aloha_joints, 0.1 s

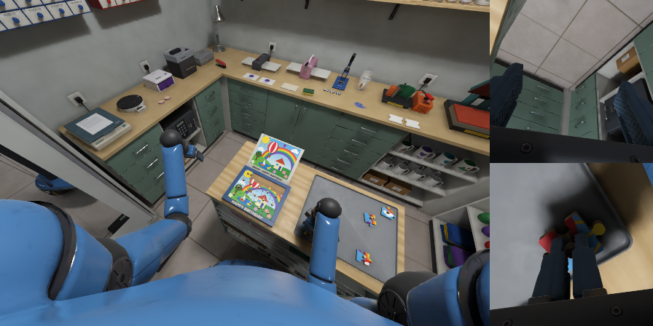R joints 11 -13 120 0 -107 -51, 343 -268 40, 0 0 -100, -64 77 0, 10. L joints 14 20 102 5 -102 -14, 590 324 168, 35 -1 -94, 3 100 0, 94. Torso joints 765. Base. Camera 104 7 822, 59 6 -81, 9 -100 0
[0.249, 0.347, 1.784, 0.095, -1.789, -0.242, 1.00, 0.195, -0.230, 2.092, -0.002, -1.863, -0.891, 0.11, 0.765, 0.000, 0.000, 0.000]

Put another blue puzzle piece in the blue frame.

[0.249, 0.348, 1.782, 0.095, -1.788, -0.242, 1.00, 0.157, -0.196, 2.132, -0.002, -1.937, -0.801, 0.00, 0.765, 0.000, 0.000, 0.000]
